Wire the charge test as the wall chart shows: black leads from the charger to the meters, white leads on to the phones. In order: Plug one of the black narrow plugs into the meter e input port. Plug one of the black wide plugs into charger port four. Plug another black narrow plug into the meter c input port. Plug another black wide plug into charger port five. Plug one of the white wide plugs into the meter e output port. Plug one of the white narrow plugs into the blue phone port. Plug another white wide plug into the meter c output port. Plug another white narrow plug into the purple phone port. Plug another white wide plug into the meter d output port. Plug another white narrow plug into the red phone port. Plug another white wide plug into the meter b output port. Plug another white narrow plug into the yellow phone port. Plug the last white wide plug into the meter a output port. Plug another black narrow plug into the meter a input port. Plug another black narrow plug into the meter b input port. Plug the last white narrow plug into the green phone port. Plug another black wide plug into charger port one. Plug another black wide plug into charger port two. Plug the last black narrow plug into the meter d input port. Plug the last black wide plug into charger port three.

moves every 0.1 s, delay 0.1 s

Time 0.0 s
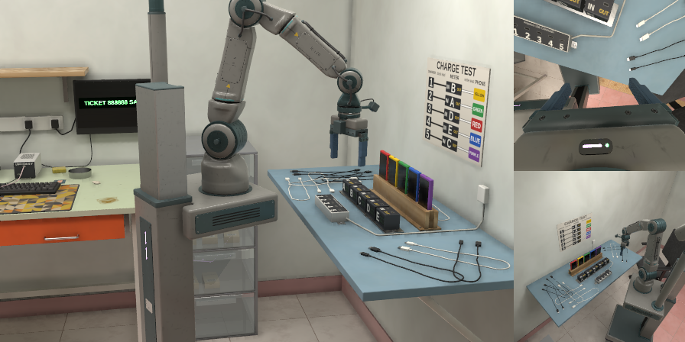C514 R566607696501600499554499416110e495499711

hold
R500502500
R500507500e500507500
R500514500e500514500
R500520500e500521500
R500525500e502523499
R500528500e503524499
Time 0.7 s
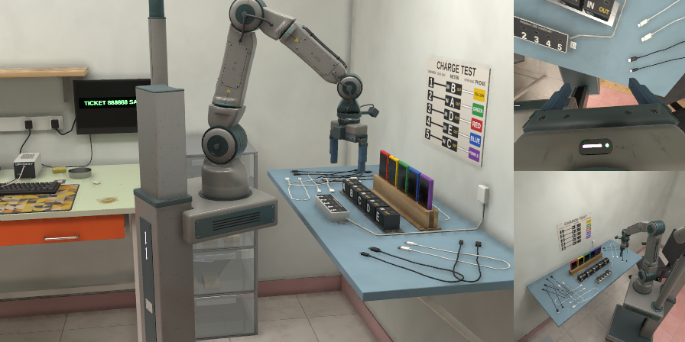C514 R566613696501600499554499416110e495506711

R500525500e501523500
R500524500e501523500
R500523500e500523500
R500523500e500523500
R500521500e499523500
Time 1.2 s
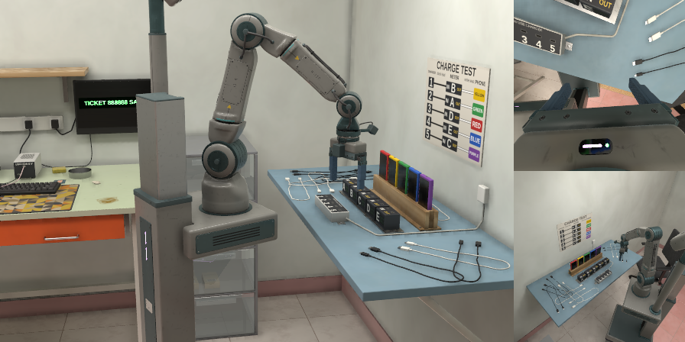C514 R566626696501600499554499416110e496518711

R500521500e499522500
R500522500e500522500
R500522500e500522500
R500521500e499522500
R500521500e499522500
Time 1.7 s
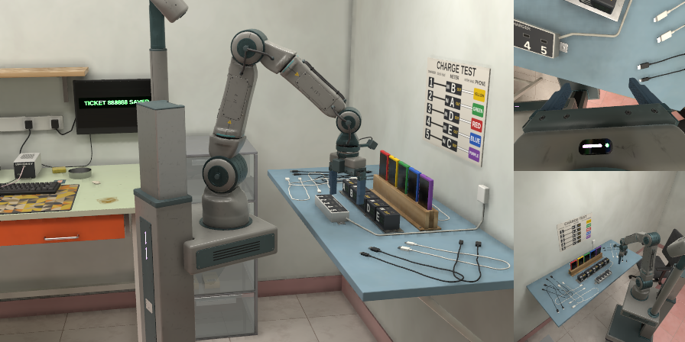C514 R566637696501600499554499416110e496529711

R500519500e498522501
R500515500e496520502
R500507500
hold
hold
